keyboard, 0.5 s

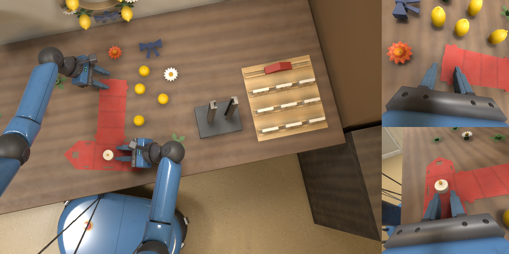R -247 1390 126, -83 56 4, 4 -1 100, 26. L -310 1384 383, 57 82 -8, -4 -7 -100, 40. Base. Camera 1410, -1 99 15, 100 1 0

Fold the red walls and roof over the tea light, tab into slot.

L> a3 r18 s24 q1 l4
